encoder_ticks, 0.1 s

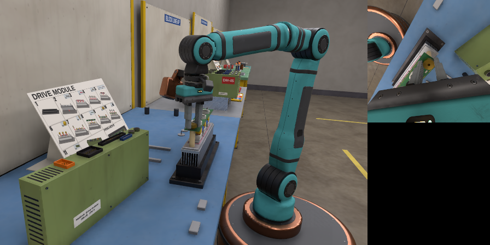R joints -44 -12 110 0 82 87, 405 328 191, 0 0 -100, 69 73 0, 27. Camera 298 1130 433, 16 -95 -28, -98 -18 4
1553,1916,3300,2049,2975,3038,27

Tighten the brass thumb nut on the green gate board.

1552,1915,3301,2045,2971,3466,21
